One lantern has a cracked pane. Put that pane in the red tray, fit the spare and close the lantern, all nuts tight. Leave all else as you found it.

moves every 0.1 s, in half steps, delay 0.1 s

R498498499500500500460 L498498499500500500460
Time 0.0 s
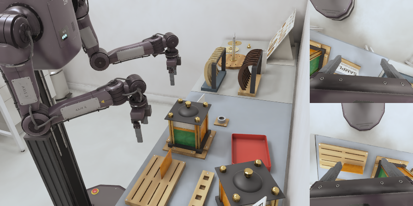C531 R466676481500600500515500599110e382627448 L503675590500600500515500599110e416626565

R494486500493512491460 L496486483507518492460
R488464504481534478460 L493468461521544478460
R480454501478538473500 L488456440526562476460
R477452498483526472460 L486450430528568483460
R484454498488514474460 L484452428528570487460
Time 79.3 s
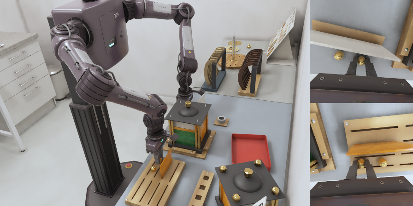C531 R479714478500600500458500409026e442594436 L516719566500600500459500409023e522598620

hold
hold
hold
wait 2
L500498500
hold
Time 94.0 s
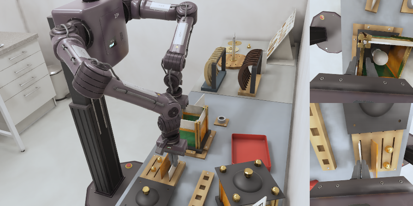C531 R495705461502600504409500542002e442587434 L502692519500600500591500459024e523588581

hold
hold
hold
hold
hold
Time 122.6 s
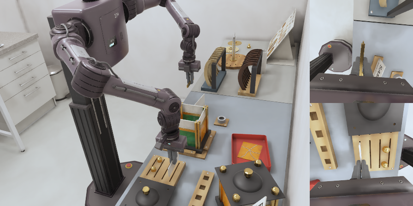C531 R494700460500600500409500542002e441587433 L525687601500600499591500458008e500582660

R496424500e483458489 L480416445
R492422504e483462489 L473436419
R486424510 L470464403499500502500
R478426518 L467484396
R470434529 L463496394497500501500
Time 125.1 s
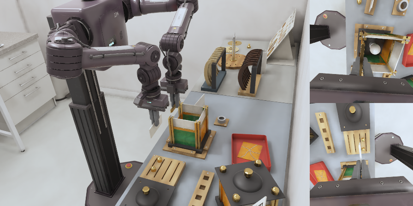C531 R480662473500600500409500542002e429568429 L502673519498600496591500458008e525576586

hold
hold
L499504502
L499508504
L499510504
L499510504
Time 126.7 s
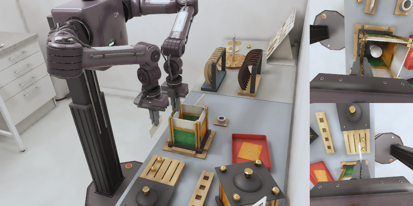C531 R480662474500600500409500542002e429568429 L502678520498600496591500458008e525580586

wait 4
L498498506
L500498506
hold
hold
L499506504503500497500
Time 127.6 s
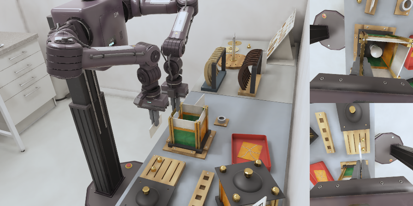C531 R480662473500600500409500542002e429568429 L502678520498600496591500458008e525580587

L499514504508500496500
L499526504
L499536504
L499542504
L499542504
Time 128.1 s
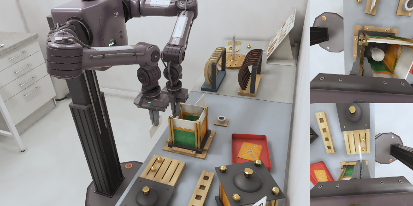C531 R480662473500600500409500542002e429568429 L502684520500600500591500458008e524583583

R499498504 L499532504
L499518504501500498514
hold
L501500503
hold
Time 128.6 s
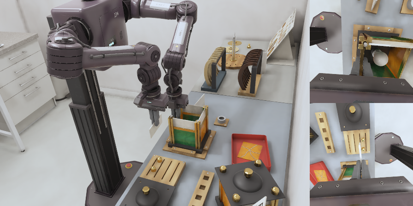C531 R480662474500600500409500542002e429568429 L502692520500600500591500458013e523587582

hold
L497498501
hold
hold
hold
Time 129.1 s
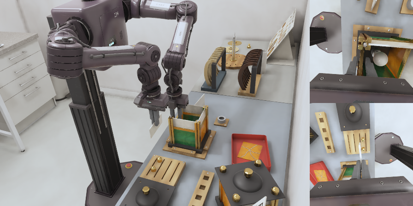C531 R480662474500600500409500542002e429568429 L502692520500600500591500458022e523587582

hold
L499494504e502492501
L499472504e504478501
L499444502
L499418502
R500498506 L502408507
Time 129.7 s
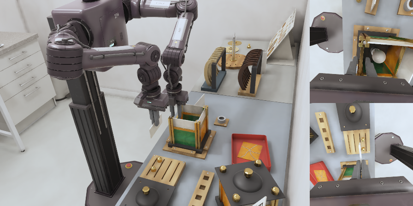C531 R480662474500600500409500542002e429568429 L502685520500600500591500458022e524583582

R510498525501500498500 L509424527e507450533
R522498549 L520450550e507444545
R533500572 L534476575e508458569
R541500590503500499500 L544492593e507480590
R543500597 L549500604e502492603
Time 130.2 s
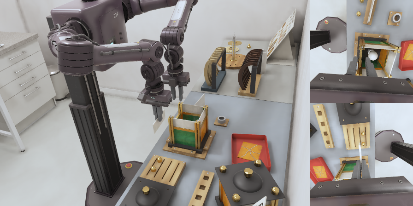C531 R484662480500600500409500542002e439567433 L505668527501600500591499458022e526569595

R543500597503500499500e584490559 L546500605e494494607
R541500596e581480569 L543498602e487496604
R540498592503500497500e573490568 L541498596e477506602
R534500579 L534498579e478512581
R526506561503500499500 L524500556e482508553
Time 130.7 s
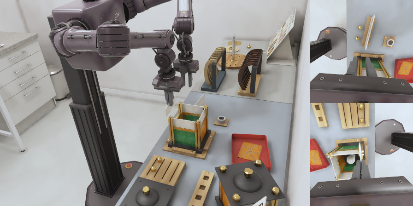C531 R497663510501600503409500542002e461565450 L519668558500600499591500458022e522568625

R516514536 L511500528
R506520513
R500514500
R496504499
hold
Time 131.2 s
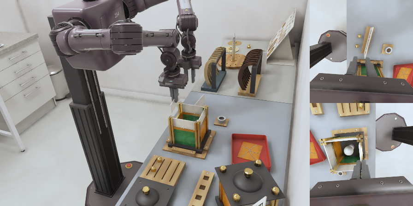C531 R502666519502600504409500542002e468568457 L523668566500600499591500458022e520569633

hold
hold
hold
R497498497 L497498497
R496498494 L496498494
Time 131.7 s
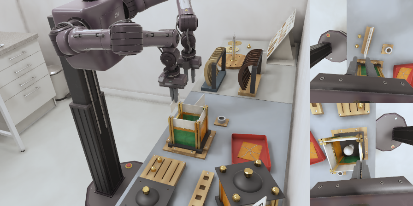C531 R502666520502600504409500542002e468568457 L523668566500600500591500458022e520569633

hold
hold
hold
R498504499
R498510499
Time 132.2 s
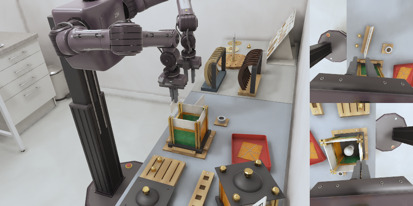C531 R501666519502600504409500542002e467568457 L523668565500600500591500458022e520569633

R496512499
R496510499
R498508499
R497506501
R496506500
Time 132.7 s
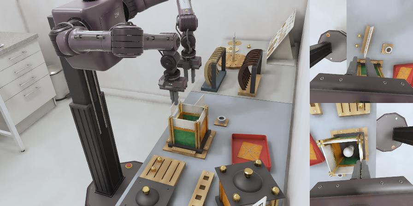C531 R501669519502600504409500542002e468570457 L523668565500600500591500458022e520569633

R496506499
R497504497
R496504494
R495506496
R496506499
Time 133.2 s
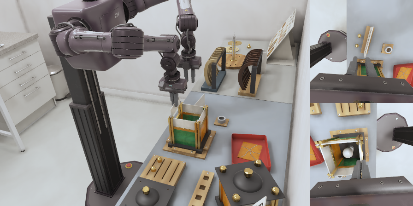C531 R501671518502600504409500542002e468571457 L523668565500600500591500458022e520569633

hold
R496500499
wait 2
R497506501495500502500
R499516502492500504500
R499532502495500502500
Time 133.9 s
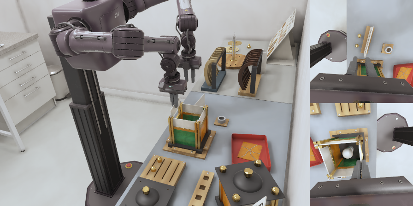C531 R501673519501600502409500542002e469572458 L522668565500600500591500458022e520569633

R497544501
R496538499
R499522497501500498520
R498508499
hold
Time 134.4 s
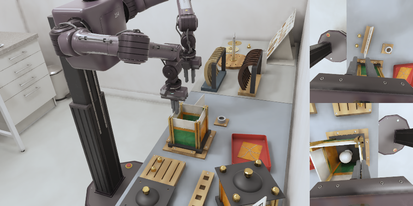C531 R501682519500600500409500542002e471577461 L523668565500600500591500458022e520569633

hold
hold
hold
R496500499 L498498499
hold
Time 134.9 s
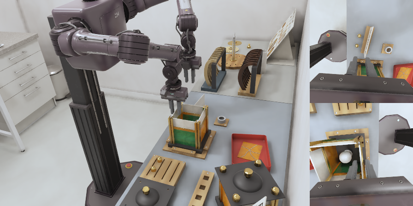C531 R501682519500600500409500542022e471578462 L523668565500600500591500458022e520569633

hold
hold
R498494499 L498500499500500500514
R498470499 L497504501500508500500
R497446497e494464493 L498508506500518500500
R491434484500496500500 L498510510500526500500
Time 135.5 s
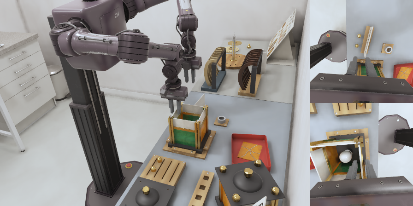C531 R501680519500600500409500542022e471576461 L523669566500600500590500456022e520569633

R484438468500492500528 L500514513500534500500
R475464441500486500500 L499520515501542498500
R465490416500478500500 L498522516501548498500
R458504401500474500500e436486437 L501522515500548500500
R456506396499472502500 L501522515500548500500
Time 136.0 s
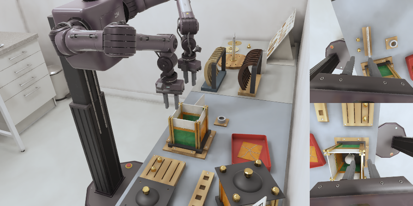C531 R498668509500600500406500534033e461567449 L523673569500600500572500431036e519571635

R456504396500472500500 L499522519500550500500e496516509
R456504396500472500500 L499522521500550500500e496518511
R455504398498470499500 L501526520500548500500e497520507
R456504396498470499500e405518456 L502530518500548500500e496524509
R457504394500472500500e405524464 L501536515499550497500
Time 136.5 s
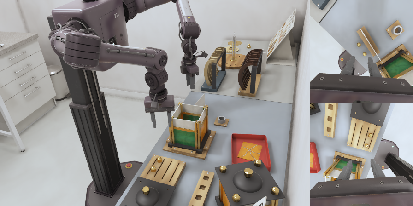C531 R486670480500600500400500507050e438564433 L524680574499600500532500405036e518575638

R457504394500472500500e405528473 L500542513499550497500
R456504396498470499500e411526481 L500548511500546500500e502530494
R456508396498470499500 L500552506500542500500e504536491
R458522401499468502500 L498556506500536500500
R462538409499466502500e452530497 L499554504500530500500
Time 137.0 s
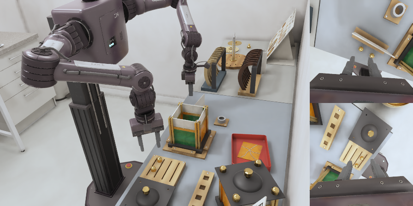C531 R475671450501600500402501479050e410571425 L524692578499600500487500401036e517582638

R471564429498462499500e475536497 L499548502500524500500
R479584454498462499500e503536499 L500540500498520499500e502524488
R489578477498470499500e518532498 L499530502498516499500e497528497
R496558494498480499500 L499520504500510500500e499520497
R501528503 L499508504
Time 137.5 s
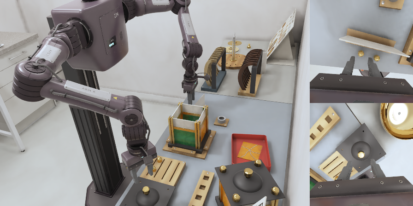C531 R467688430500600501414500448050e404580425 L524706578499600500462500408036e519589635

R500506504 L499500502499502497500
hold
L497498501500500500500
hold
R499498502500498500500
